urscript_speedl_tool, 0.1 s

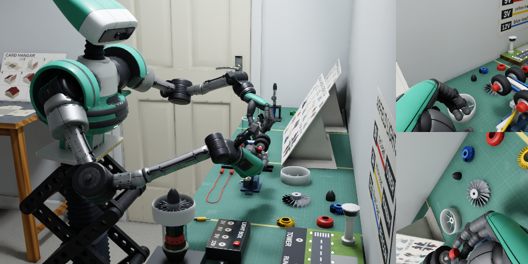R 167 467 1320, 26 0 97, 60 78 -16, 6, tips 15 34 124, 24 59 126, 6 51 124, -10 42 57, -22 42 52. L 195 460 1534, -12 86 -50, -88 14 46, 17, tips 16 -31 124, 24 -63 125, 6 -63 125, -9 -40 66, -21 -39 59. Base. Camera 617, -1 29 96, 100 2 0

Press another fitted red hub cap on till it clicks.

speedl(in_tool([0.000, 0.000, 0.000, 0.00, 0.00, 0.00]), a=5) # right
rq_move(255) # right
set_thumb([0.000, 0.000, 0.000]) # right
set_index([0.000, 0.000, 0.000]) # right
set_middle([0.000, 0.000, 0.000]) # right
set_ring([0.000, 0.000, 0.000]) # right
set_little([0.000, 0.000, 0.000]) # right
speedl(in_tool([0.000, 0.000, 0.000, 0.00, 0.00, 0.00]), a=5) # left
rq_move(209) # left
set_thumb([0.000, 0.000, 0.000]) # left
set_index([0.000, 0.000, 0.000]) # left
set_middle([0.000, 0.000, 0.000]) # left
set_ring([0.000, 0.000, 0.000]) # left
set_little([0.000, 0.000, 0.000]) # left
set_base([0.000, 0.000, 0.00])
